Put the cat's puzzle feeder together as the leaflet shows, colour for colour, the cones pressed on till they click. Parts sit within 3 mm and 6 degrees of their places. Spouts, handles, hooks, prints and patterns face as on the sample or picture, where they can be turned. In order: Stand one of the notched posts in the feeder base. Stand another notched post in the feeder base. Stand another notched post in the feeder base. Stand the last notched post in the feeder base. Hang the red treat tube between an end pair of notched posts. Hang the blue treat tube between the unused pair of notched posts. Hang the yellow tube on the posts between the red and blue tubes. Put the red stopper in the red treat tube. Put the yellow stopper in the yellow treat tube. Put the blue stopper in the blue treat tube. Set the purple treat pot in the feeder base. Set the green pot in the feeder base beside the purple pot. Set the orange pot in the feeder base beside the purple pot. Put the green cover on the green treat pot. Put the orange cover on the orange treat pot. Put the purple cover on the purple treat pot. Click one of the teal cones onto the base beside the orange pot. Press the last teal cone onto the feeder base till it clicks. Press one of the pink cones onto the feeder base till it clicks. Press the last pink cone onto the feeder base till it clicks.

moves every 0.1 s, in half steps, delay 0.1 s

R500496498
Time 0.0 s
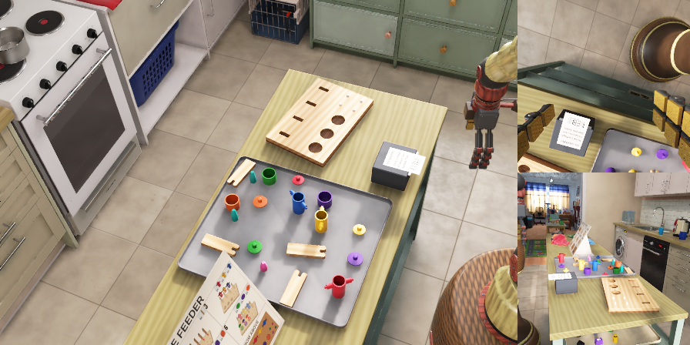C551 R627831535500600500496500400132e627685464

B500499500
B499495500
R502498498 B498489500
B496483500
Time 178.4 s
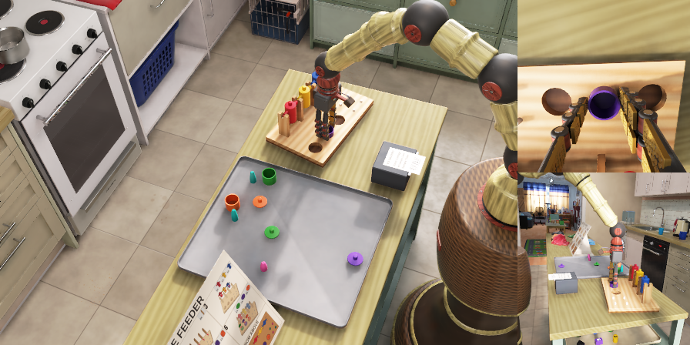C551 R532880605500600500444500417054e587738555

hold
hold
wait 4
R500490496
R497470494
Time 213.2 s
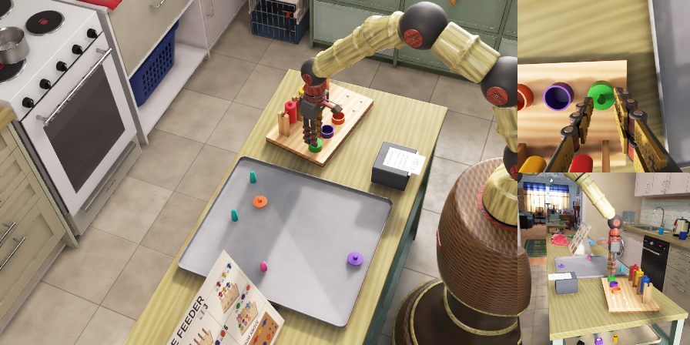C551 R519870587499600500444500417031e584731542

R428482420500494498500
R426492418
R428496418500496502500
R430498419500496502500
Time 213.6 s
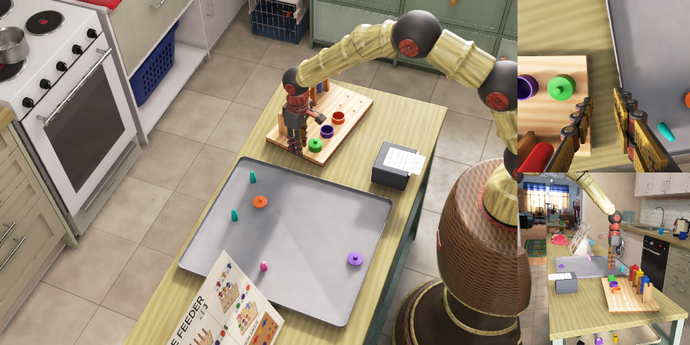C551 R504867571501600500447501415031e576732534

R430500419500494502500
R428502418
R430508419498496502500
R432508421498496502500
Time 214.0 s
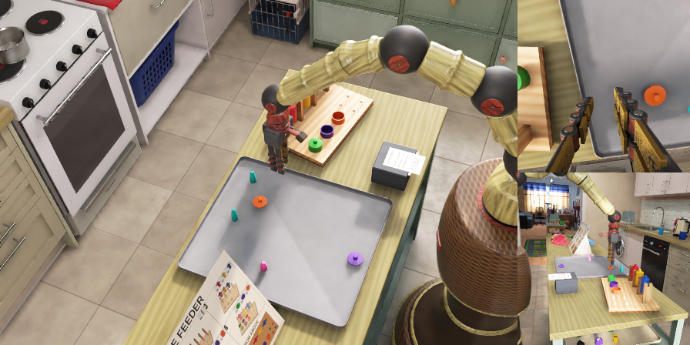C551 R490868555500600501449501414031e568737526

R435510425500494502500
R448514438
R464516456
R480512476498498502500
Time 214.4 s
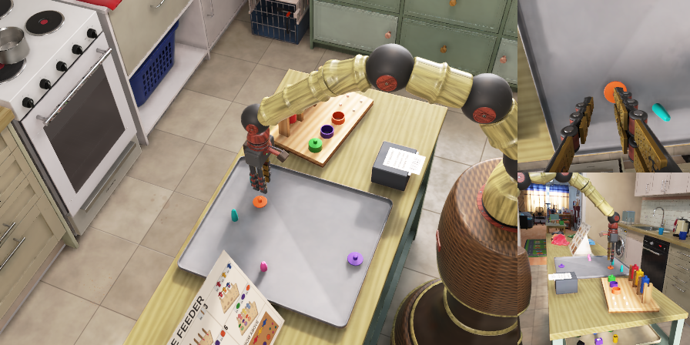C551 R477871541500600501452501412031e561743520

hold
hold
hold
hold
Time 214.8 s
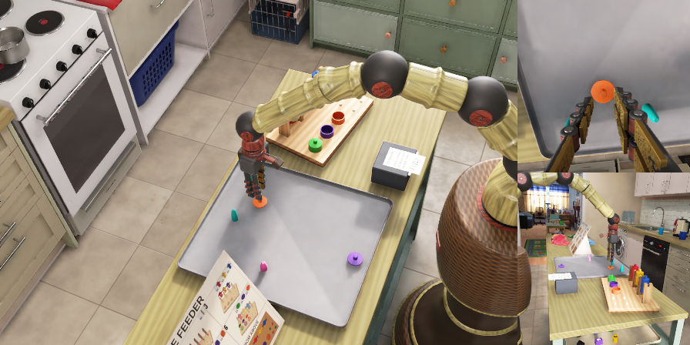C551 R476873539500600500453500412031e561744519

hold
R502516500
R502532500
R504544500
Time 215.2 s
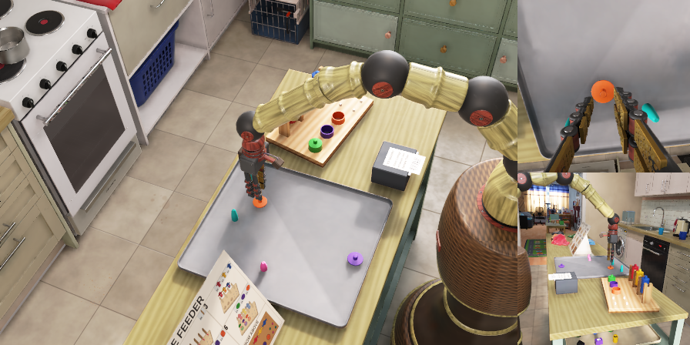C551 R476875539500600500453500412031e559746520

R502538500502500500500
R504532500
R502520500
R502508500
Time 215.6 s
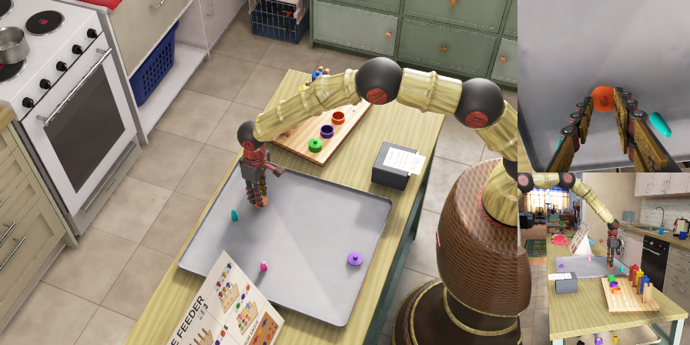C551 R476883539500600500453500412031e557751520

R502502498
hold
hold
R502496500500500500477
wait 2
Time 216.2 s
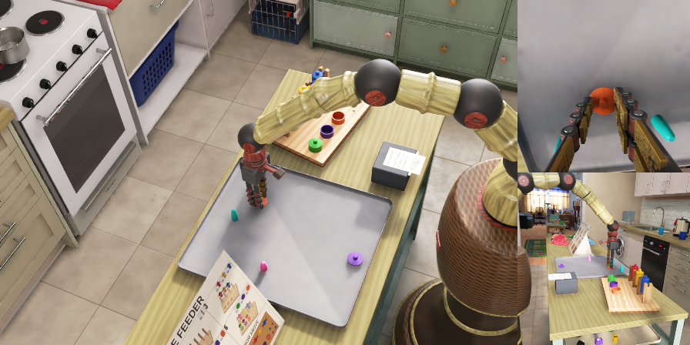C551 R476884539500600500453500412031e557751520

hold
hold
hold
hold
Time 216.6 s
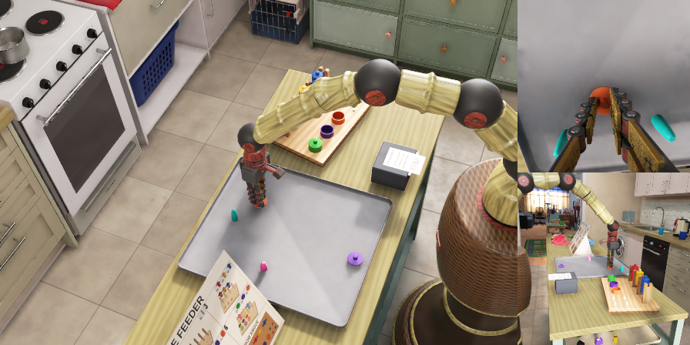C551 R476884539500600500453500412012e557751520

hold
hold
R502496498500500500496
R502496498500500500504
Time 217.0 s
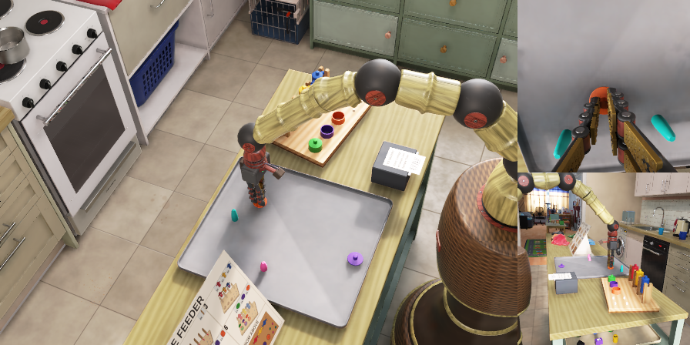C551 R476884539500600500453500412011e557751520

hold
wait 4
R513482511
R525466527
R543454551500502500500
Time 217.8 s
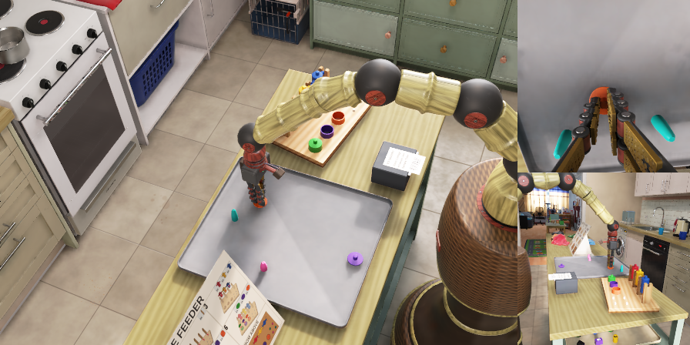C551 R477883540500600501453501412011e559748521

R557454568500504500500
R566458579
R568462581500504500500
R570468581
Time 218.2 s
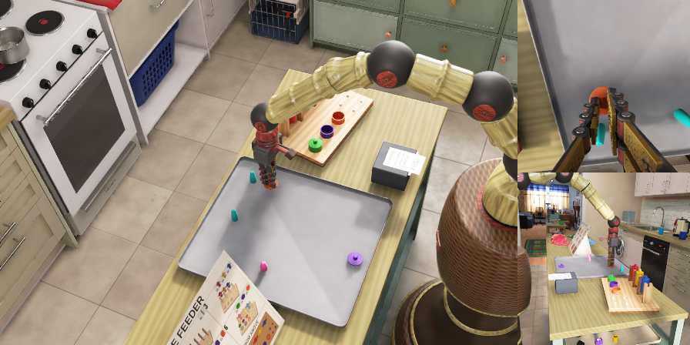C551 R488874554499600500451500413011e568739528

R572470582500504498500
R574472584
R572472584500504498500
R572476584
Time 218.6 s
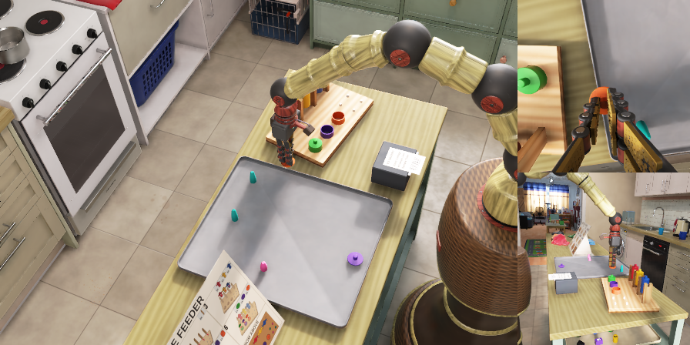C551 R502869572499600500449499414011e577733537

R572478584502504498500
R574480584
R572480584502504500500
R572484584
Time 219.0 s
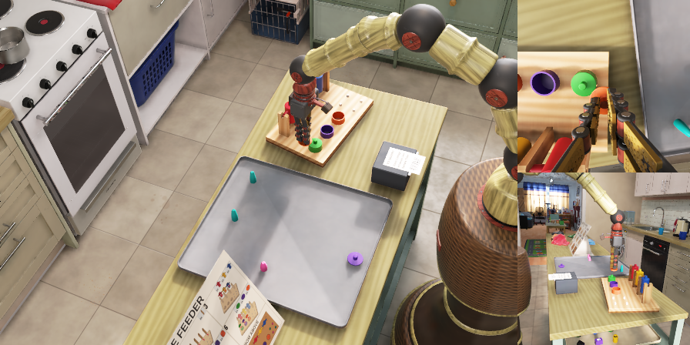C551 R516865589500600500447500415011e585730544

R574486584
R574492584500502498500
R572498582500504498500
R569510577502504498500
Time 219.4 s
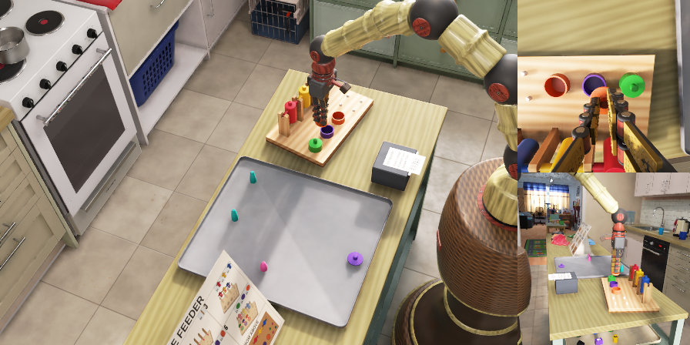C551 R531863607500600499446499416011e593730553

R563518571
R545524549502502500500
R525528527
R509518507
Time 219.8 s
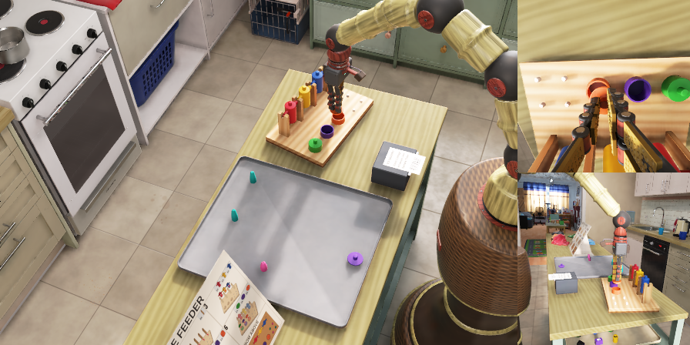C551 R542868620500600499444499417011e596733560

R502504500
hold
hold
R502498498
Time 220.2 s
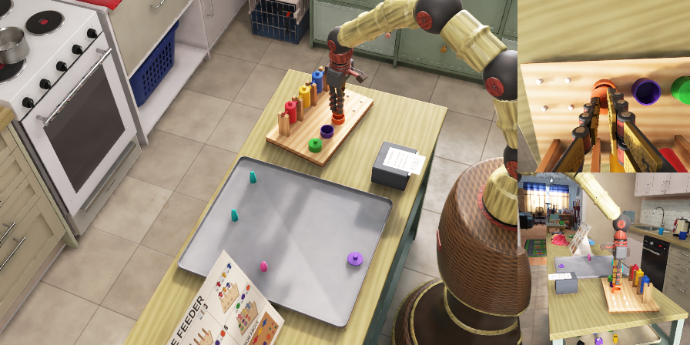C551 R542870621500600500444500417011e596734560

R502502498
R502506496
R502506496
R502506496
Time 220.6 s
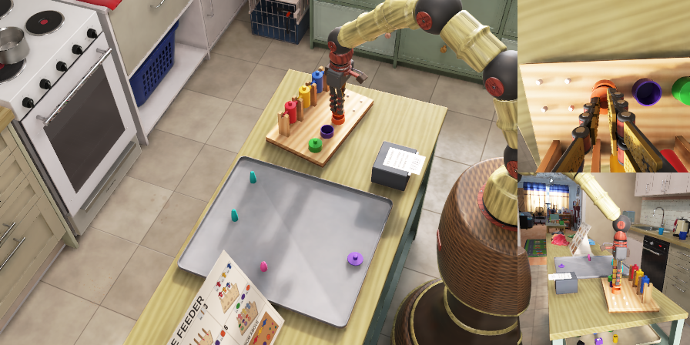C551 R542871621500600500444500417011e595735561

R502508496
R502508496
R502508498
R502506498
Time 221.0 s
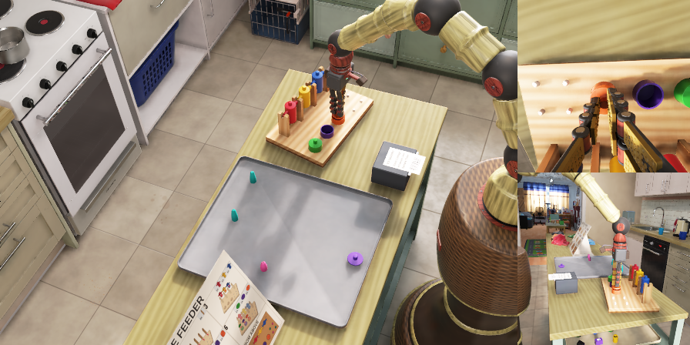C551 R542874620500600500444500417011e595736561

R502508498
R502506498
hold
hold
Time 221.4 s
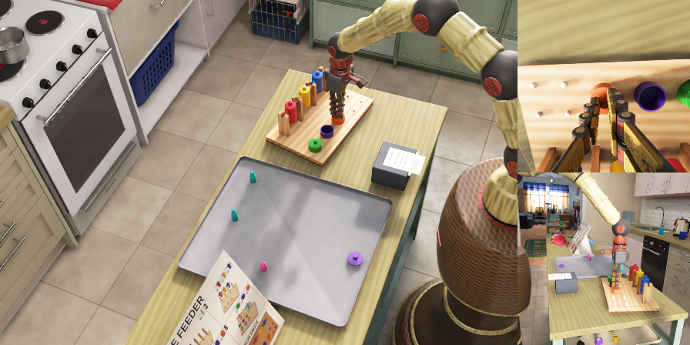C551 R542876621500600500444500417011e594737562

R500498498500502500520
hold
hold
hold
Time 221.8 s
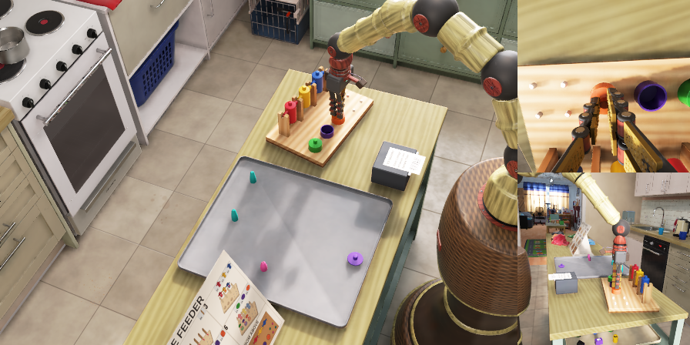C551 R542876621500600500443500418015e594737562

hold
hold
hold
hold
hold
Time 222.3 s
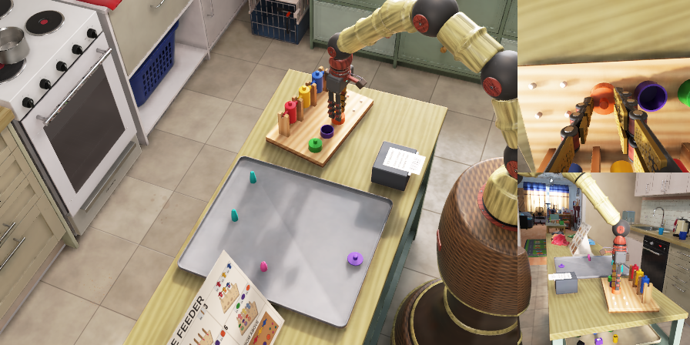C551 R542876621500600500443500418031e594737562

hold
R502492498
R502474496
R503450492
R503428470
R504424444
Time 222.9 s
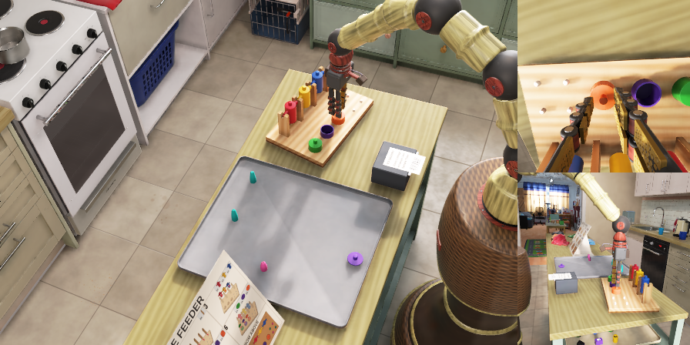C551 R542868619500600500443500418031e596731558

R502440416
R500464398500502500500
R501484388
R501490386
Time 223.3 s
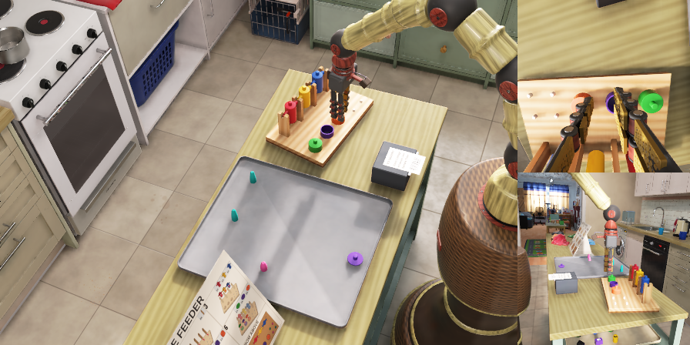C551 R543860600500600501443501418031e600721546

R504498384498502500500
R503500386
R503502386
R503502386
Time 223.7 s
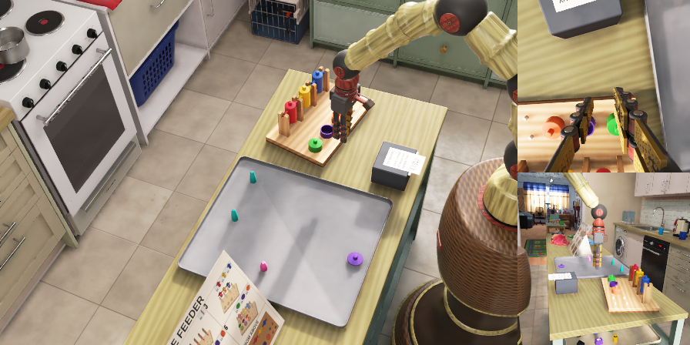C551 R543860577500600501442501419031e601715534

R504504384498502500500
R503504386
R501506386
R503508386498502500500
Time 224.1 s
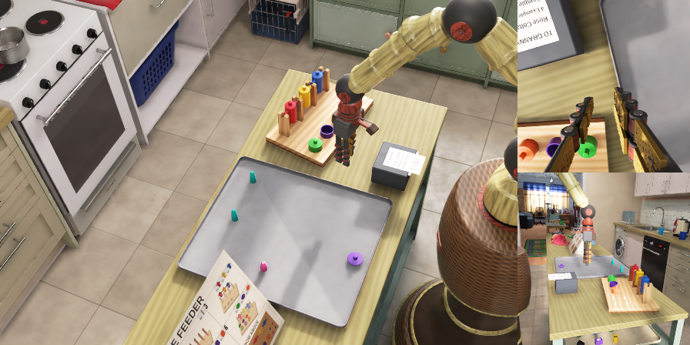C551 R544862553500600501441501419031e603712523

R503508386
R503508386
R501510386
R501510386498502500500
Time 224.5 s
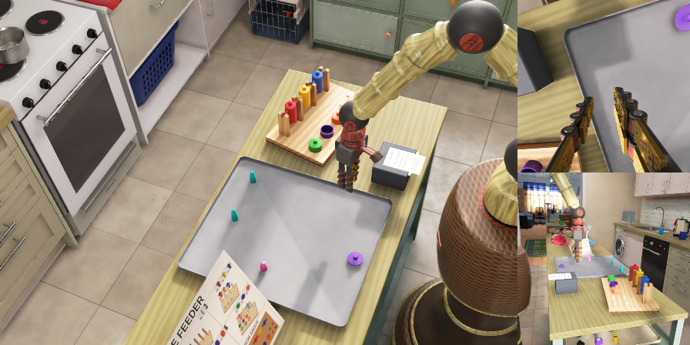C551 R545864530500600501440501420031e603710512

R501510388
R503512388
R503514388
R503516390496502502500
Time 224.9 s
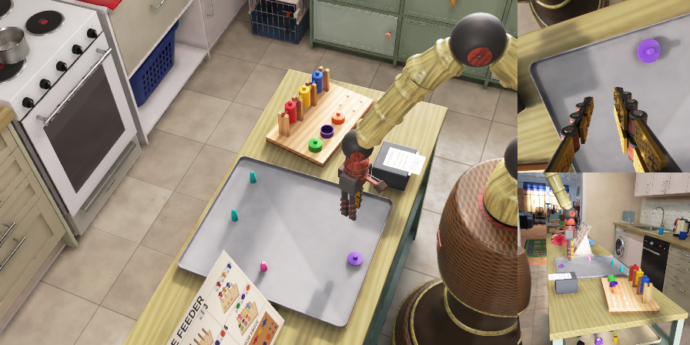C551 R545867507500600502440502420031e602710502

R503516394
R502518402
R501518426498502500500
R501516452
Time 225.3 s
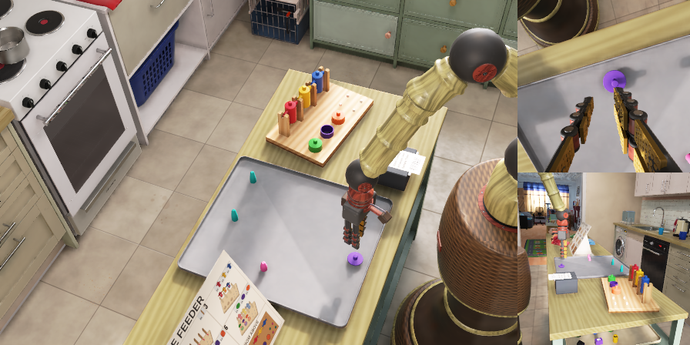C551 R546871488500600501439501421031e599713493

R500508478
hold
hold
R502498502
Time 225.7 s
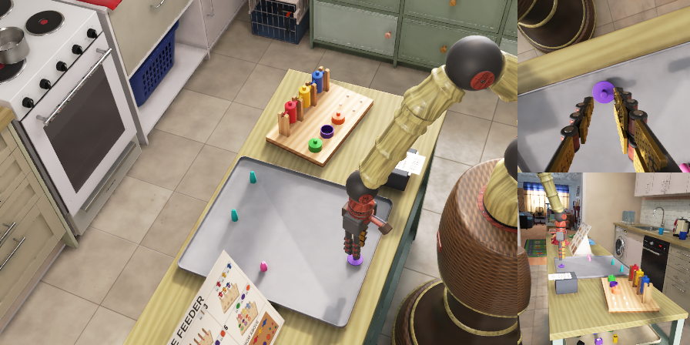C551 R546873485500600501438501421031e598713491

hold
hold
hold
R502498504
hold
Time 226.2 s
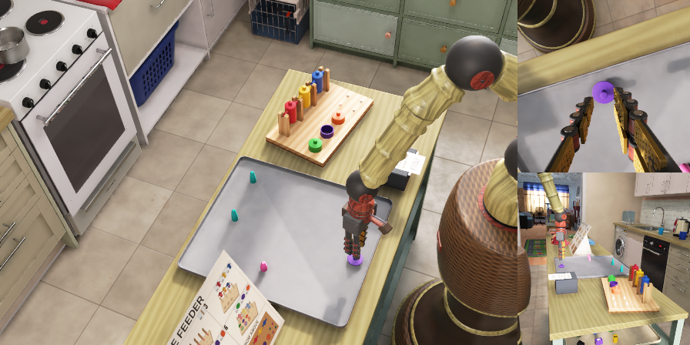C551 R546873485500600500438501421031e598714491

hold
hold
R500514500
R500530502
